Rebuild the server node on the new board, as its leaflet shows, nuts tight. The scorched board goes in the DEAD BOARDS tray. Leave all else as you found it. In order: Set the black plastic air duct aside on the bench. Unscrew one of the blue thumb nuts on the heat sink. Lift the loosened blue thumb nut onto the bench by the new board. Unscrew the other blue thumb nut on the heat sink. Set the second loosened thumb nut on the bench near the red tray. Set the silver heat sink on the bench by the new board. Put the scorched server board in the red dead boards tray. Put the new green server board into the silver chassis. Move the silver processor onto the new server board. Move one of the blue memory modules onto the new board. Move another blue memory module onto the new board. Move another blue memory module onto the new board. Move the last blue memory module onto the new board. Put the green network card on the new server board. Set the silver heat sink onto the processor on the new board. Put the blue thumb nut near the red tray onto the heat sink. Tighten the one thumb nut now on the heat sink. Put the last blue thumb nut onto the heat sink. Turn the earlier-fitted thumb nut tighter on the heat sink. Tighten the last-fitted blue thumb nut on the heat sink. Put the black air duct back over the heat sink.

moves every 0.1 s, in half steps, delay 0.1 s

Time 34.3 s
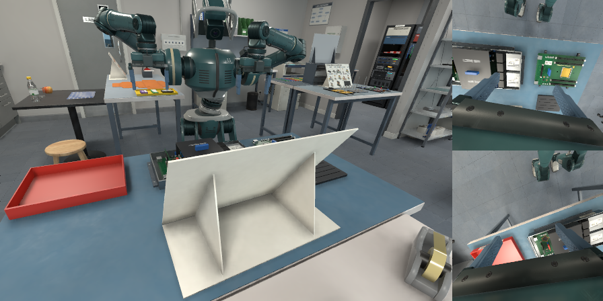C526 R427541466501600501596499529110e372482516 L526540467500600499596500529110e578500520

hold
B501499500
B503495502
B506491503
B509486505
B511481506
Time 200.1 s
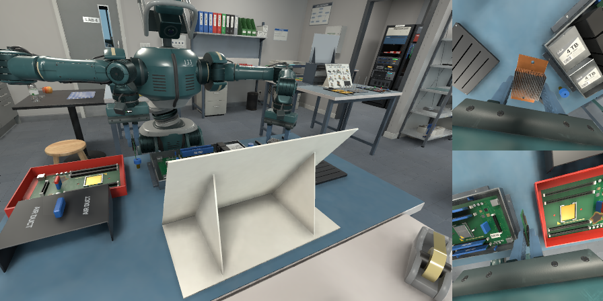C526 R432573407499600501410500456009e357519408 L551582440500600499416500554056e566526515

R583516536 L496500509500536500500
R566526530 L496500509500536500500
R539536517498500499500 L497502507500536500500
R518542509 L496502505499536502500
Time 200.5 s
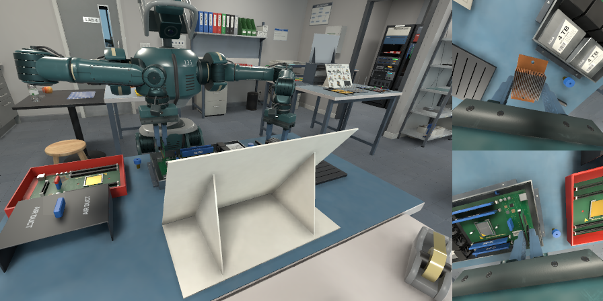C526 R449576414499600501410500456009e375518403 L551582442500600500431500572056e566526516

R505540503 L496502505497532501500
R502530501 L497502505498524499500
R500516500 L498504504500516500500
L499506502500512500500
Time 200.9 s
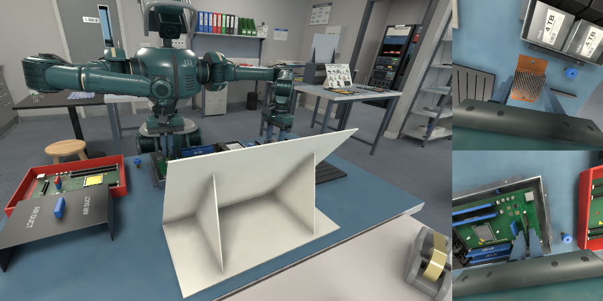C526 R453585416500600500410500456009e378522402 L550583443500600499453501588056e567527518

L499504502
hold
hold
hold
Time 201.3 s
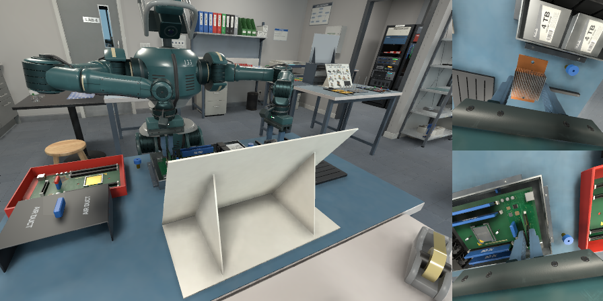C526 R453585416500600500410500456009e378522402 L550585444500600499458501591056e567527518

R500502500
R500506500
R503510499
R503510499
R500510500
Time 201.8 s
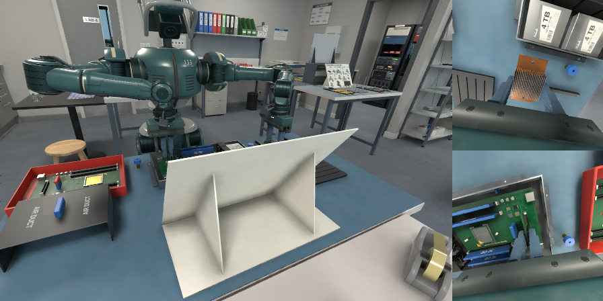C526 R453587415500600500410500456009e379523402 L550585444500600499458501591056e567527518

R499508502
R499508502
R500508500
R500508500
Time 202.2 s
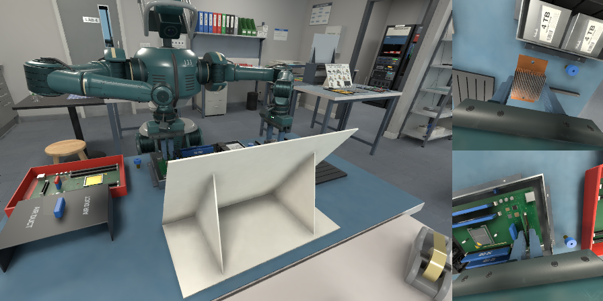C526 R453589416500600500410500456009e379524402 L550585444500600499458501591056e567527518

R500508500
R500506500
R500504500
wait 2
R500500500
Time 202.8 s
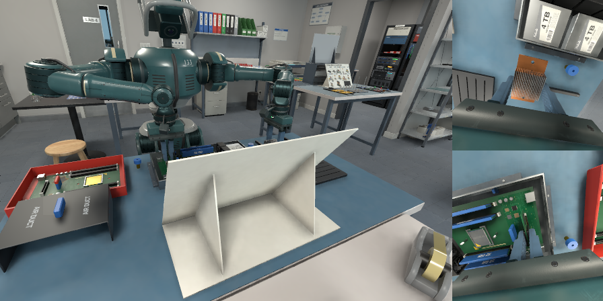C526 R453590415500600501410500456009e379524402 L550585444500600499458501591056e567527518

hold
hold
hold
R500500500500500500508
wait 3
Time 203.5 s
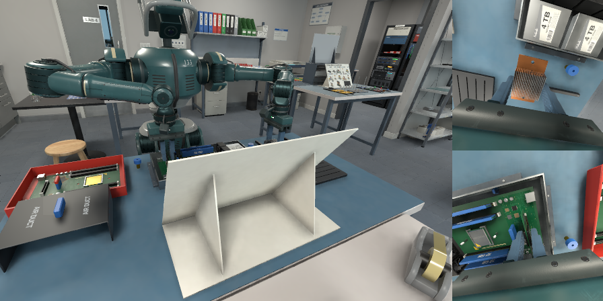C526 R453590415500600501410500456017e379525402 L550585444500600499458501591056e567527518

R500496500
R500486500
R499474502
R497458501500496500500
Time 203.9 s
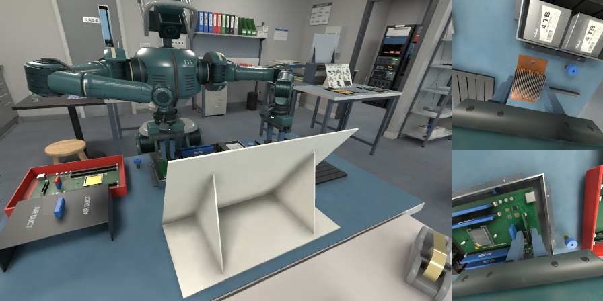C526 R453588415500600501410500456017e379524402 L550585444500600499458501591056e567527518

R497450501501490498500
R493460501500482500500
R488476501500472500500
R484486501500466500500
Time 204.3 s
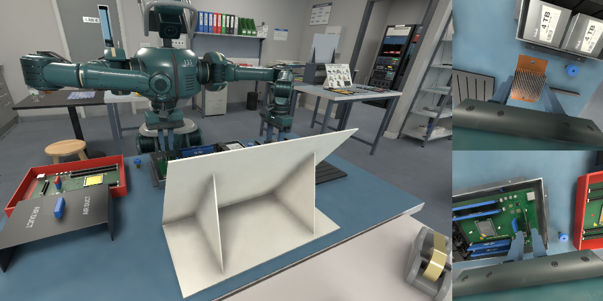C526 R452580416500600500414500450017e378520402 L550585444500600499458501591056e567527518

R483492503500464500500
R482496505500462500500
R481498502500462500500
R481500502500462500500
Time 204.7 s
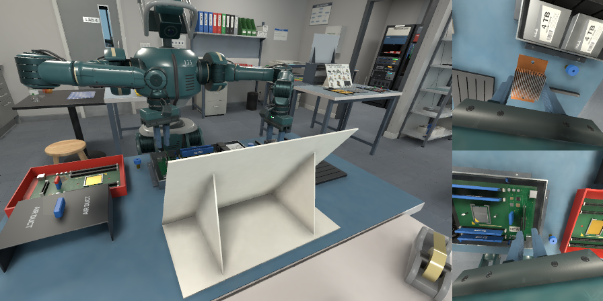C526 R449577416500600500430500428017e374520403 L550585444500600499458501591056e567527518

R481502502500462500500
R480502504500462500500
R480502504502462501500
R481504502502462501500
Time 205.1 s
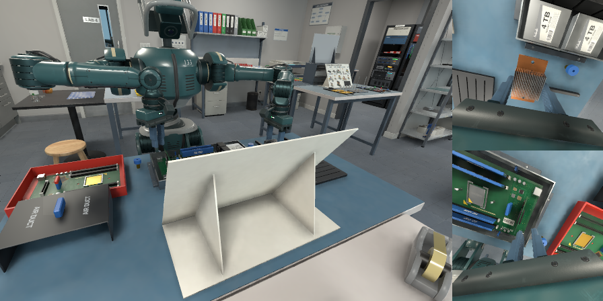C526 R445578417500600500453500412017e370521404 L550585444500600499458501591056e567527518

R481504502500462500500e482496505
R481504502500464500500
R480504504500464500500 L496498500
R481506502500462500500 L484496497
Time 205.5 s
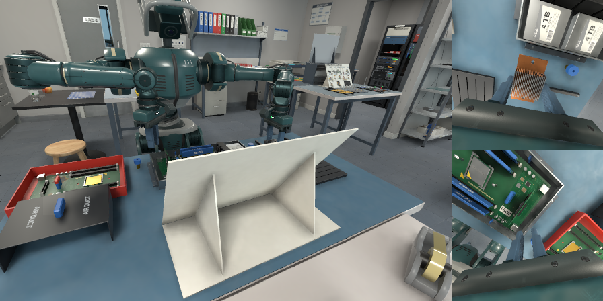C526 R440578417500600501480501402017e366521404 L550585444500600499458501591056e567527518

R481506502500462500500 L469494491
R481506502500462500500 L449492486
R481504502500462500500 L431490482
R483504503500462500500 L413488478
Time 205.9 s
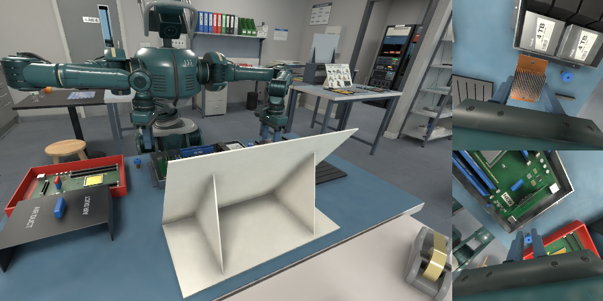C526 R437580418500600501509501400017e362522406 L543584442500600499458501591056e566527515

R483506503500464500500 L402488477
R481508502500464500500 L397486474
R481508502500462500500 L395486473e472486424
R483508503500462500500 L395486473
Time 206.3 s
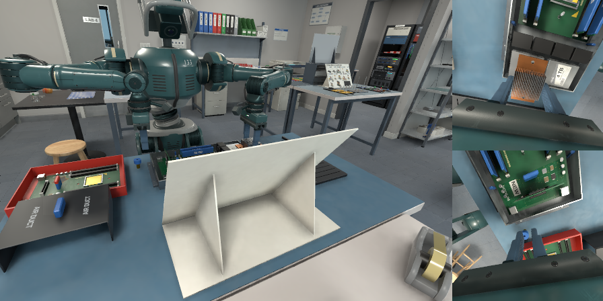C526 R433581418500600500536501407017e358524407 L523582437500600499458501591056e563527502

R483508503500462500500 L395488473
R483508503500462500500 L395488473500500500500
R483510503500462500500 L397490474
R484510501500462500500 L403496475
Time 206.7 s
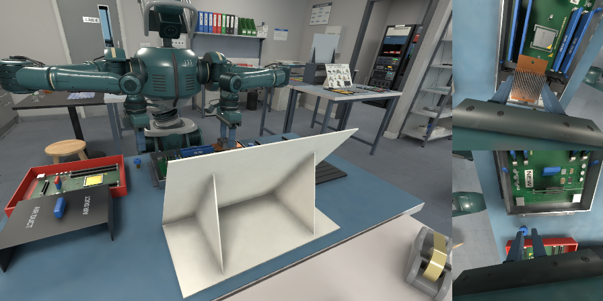C526 R429583419500600500561500421017e354525408 L500579432500600499458501591056e554524485

R486512502500462500500 L417506479500500500500
R488514503500464500500e488502505 L440520486
R488516503500466500500e486500506 L462530491
R490516502500470500500 L484530497e486514487
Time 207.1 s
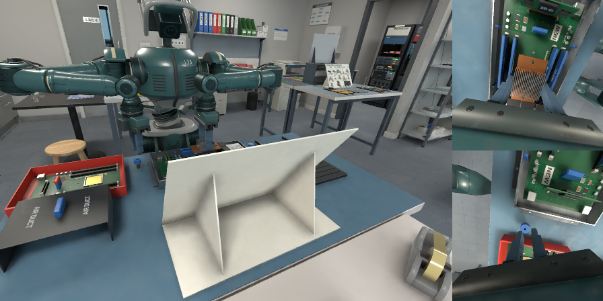C526 R426585419500600500581500441017e351526410 L482581428500600499458501591056e543525472

R493518501500476500500 L496524500e494506495
R496522500500484500500 L500510500
R495522502500492500500
R498510499
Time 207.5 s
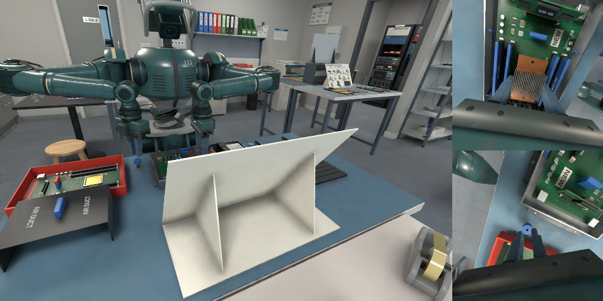C526 R424590420500600500590500457017e349527411 L480587427500600499458501591056e542527470

L500498500
hold
hold
L500500500
L500502500
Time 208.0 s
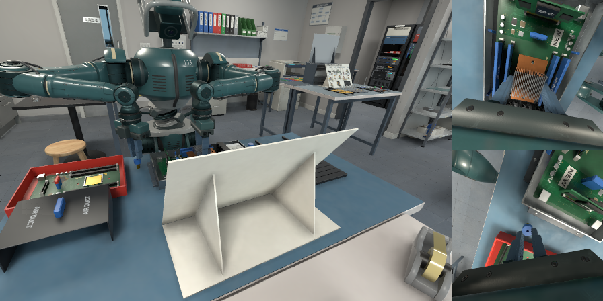C526 R424591420500600500591500458017e349528411 L480586427500600499458501591056e542527470

L500506500
L500508500
L500508500
L500508500
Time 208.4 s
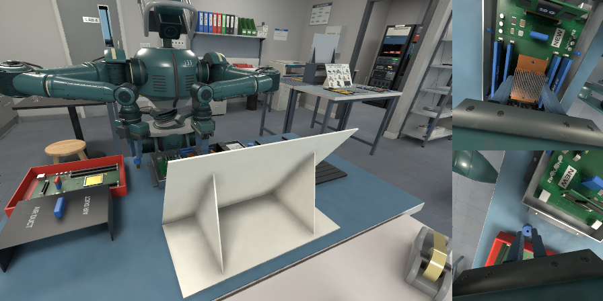C526 R424591420500600500591500458017e349528411 L480588427500600499458501591056e542528470

L500508500
L500508500
L500508500
L500508500
